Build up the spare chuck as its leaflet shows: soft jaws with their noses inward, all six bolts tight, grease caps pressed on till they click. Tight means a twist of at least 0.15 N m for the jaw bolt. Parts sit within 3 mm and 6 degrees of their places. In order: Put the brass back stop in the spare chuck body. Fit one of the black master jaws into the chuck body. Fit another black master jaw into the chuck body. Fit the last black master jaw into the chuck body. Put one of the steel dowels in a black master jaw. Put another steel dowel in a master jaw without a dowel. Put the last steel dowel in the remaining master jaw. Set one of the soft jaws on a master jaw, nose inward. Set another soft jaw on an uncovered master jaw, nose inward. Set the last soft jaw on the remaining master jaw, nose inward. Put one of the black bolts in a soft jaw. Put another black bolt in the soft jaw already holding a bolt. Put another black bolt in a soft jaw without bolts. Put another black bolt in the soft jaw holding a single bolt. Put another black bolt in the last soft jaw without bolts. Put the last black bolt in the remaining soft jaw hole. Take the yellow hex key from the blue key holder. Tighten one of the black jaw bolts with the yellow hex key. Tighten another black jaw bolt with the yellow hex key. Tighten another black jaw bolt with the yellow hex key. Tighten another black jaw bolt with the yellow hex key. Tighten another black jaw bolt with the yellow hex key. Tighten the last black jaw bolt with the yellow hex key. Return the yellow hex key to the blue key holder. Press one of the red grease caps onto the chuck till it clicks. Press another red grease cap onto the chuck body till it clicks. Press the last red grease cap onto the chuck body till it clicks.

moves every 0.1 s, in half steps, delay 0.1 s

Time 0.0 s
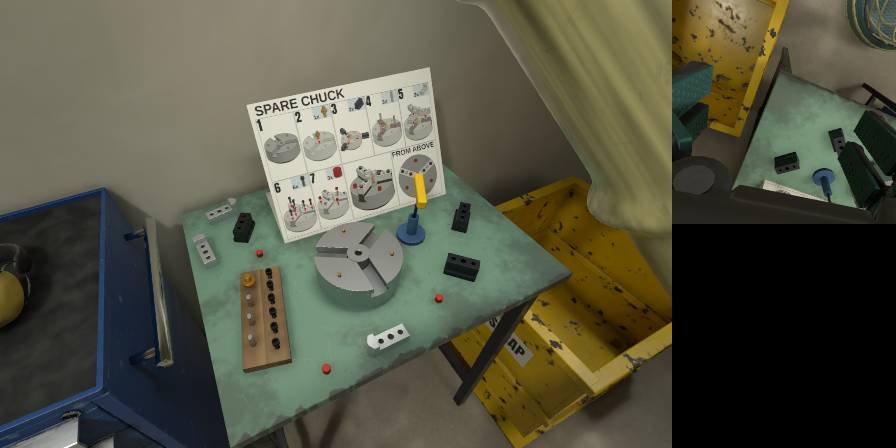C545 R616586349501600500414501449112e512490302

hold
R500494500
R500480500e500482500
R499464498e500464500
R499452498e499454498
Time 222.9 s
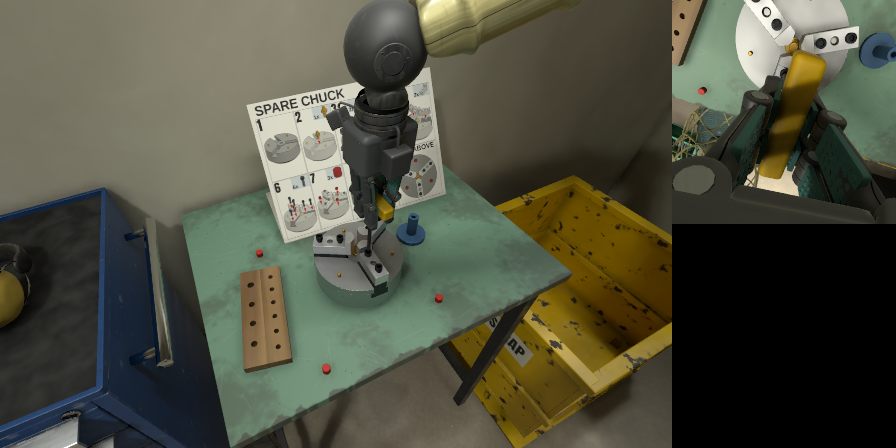C545 R511591345500600501588499548016e623489343

R499510498
R497510499500506500500
R496506500500542500500
R495502498500582500500e479474488
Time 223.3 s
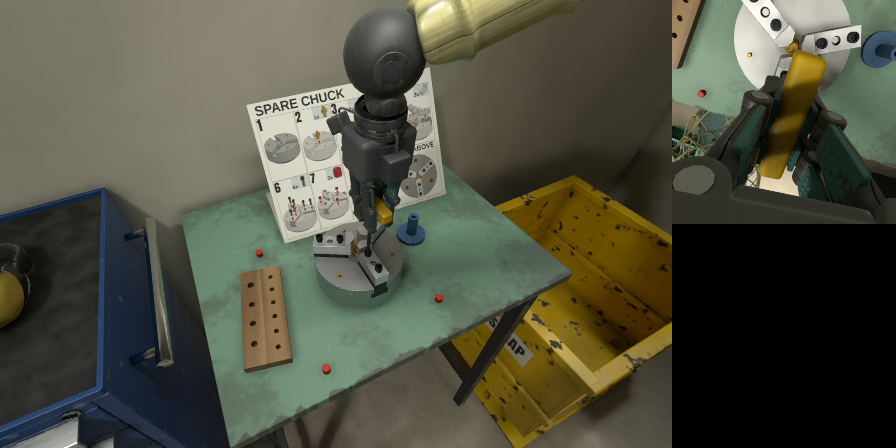C545 R511593345500600501590500543016e622489344

R493500499500602500500
R491500500500606500500e469458481
R492500502500608500500e467456480
R492500502500610500500e467454476
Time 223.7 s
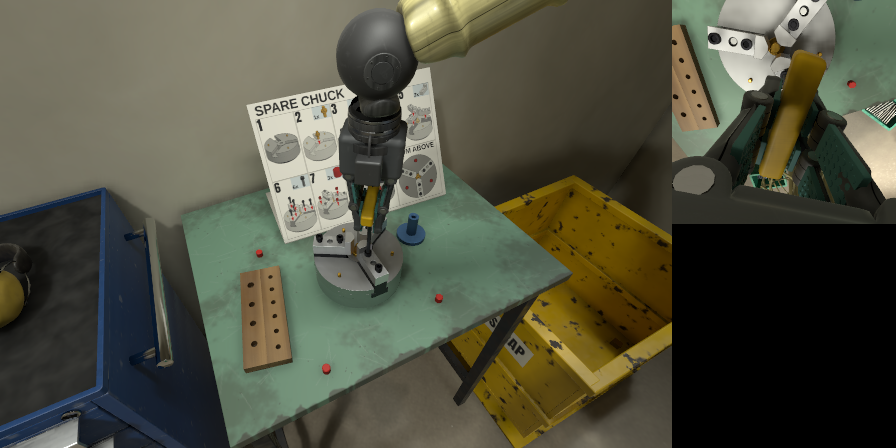C545 R509593345502600500595499470016e617482340

R493500503503612501500e465452472
R494500505503612501500
R494500507501612502500
R496500506501616502500e458448462
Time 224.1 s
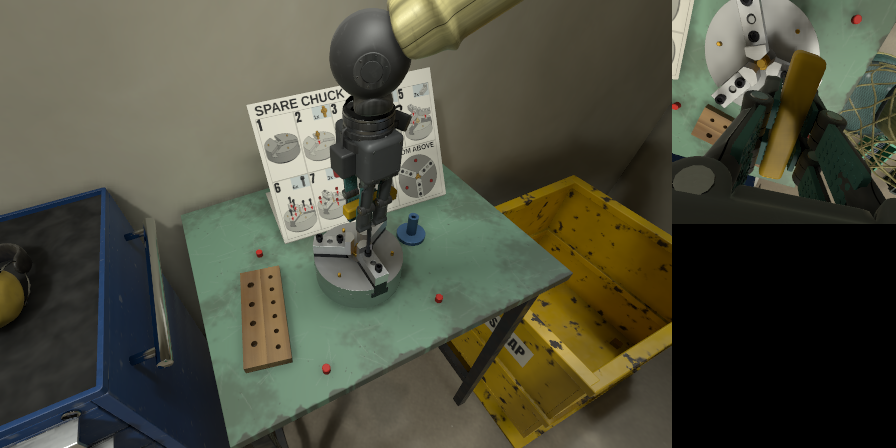C545 R508594346502600499540499409016e609472335

R498500505501618502500
R499500507501618502500
R501500506501618502500e445448448
R503500505500618500500
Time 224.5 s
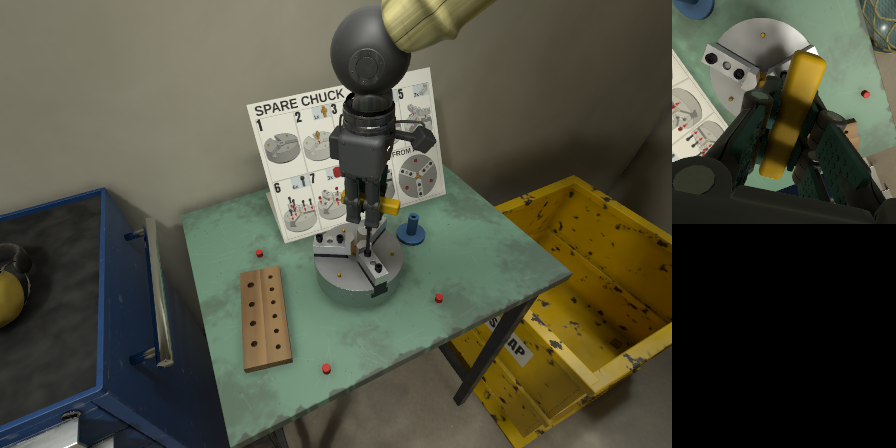C545 R508594348501600498455499411016e599461326

R505500506501618502500
R506500504500618500500e431450437
R507500501502618499500
R506500499502618499500
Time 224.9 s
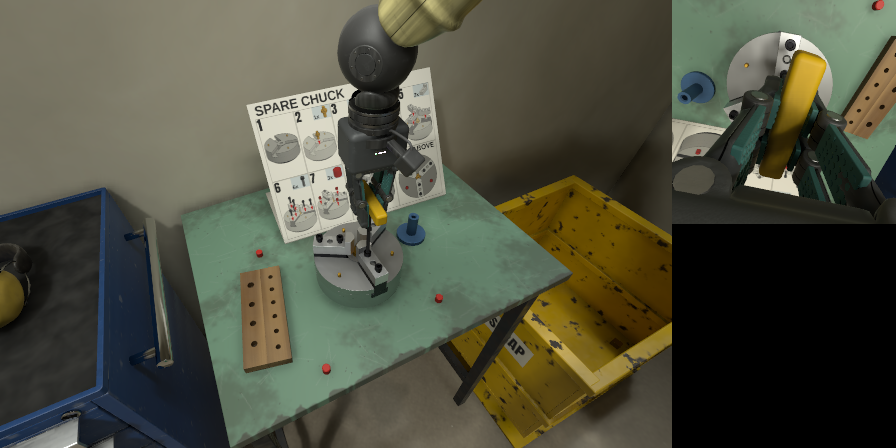C545 R510594349500600498402499480016e587450314

R508502498502618499500e421466435
R507502497500616500500e423474439
R507502497500618500500e416478433
R504502494500618500500e408484430
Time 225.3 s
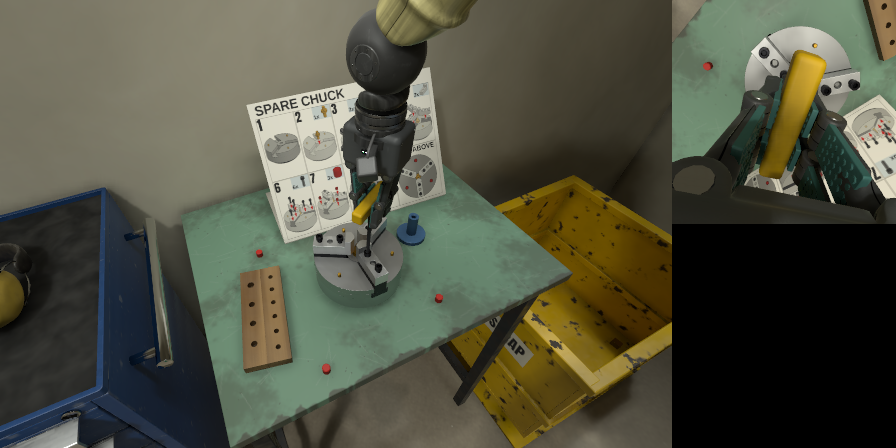C545 R511594348498600499423499563016e571442300

R503502492501618497500
R502502490501616497500
R501498493501596497500e425500443
R501490497501540497500
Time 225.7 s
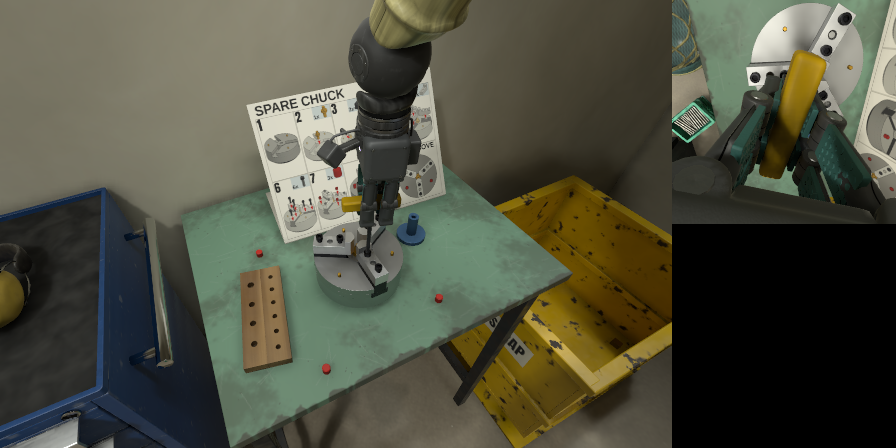C545 R512593347499600501499499600016e552439285

R501484502499480498500
R502488504500428500500
R500496504500396500500
R496500506500386500500
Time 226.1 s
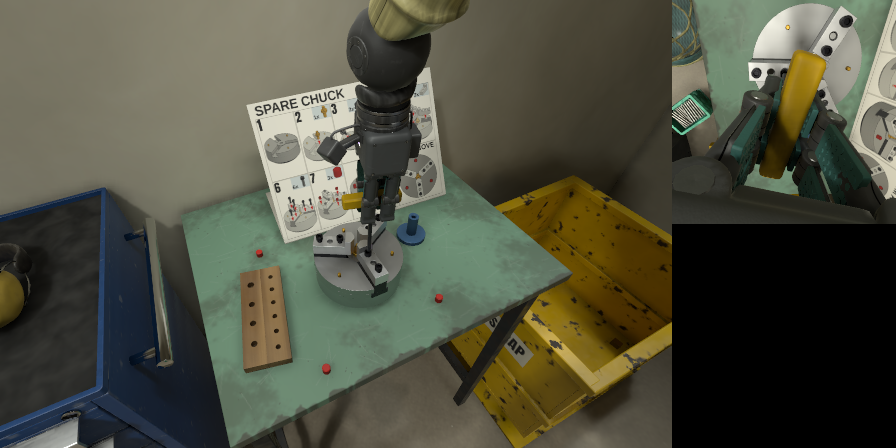C545 R512591347499600501474499597016e553439284

R494498505499384498500e589516571
R493498503499384498500e589522573
R493500503500384500500
R492500502500384500500
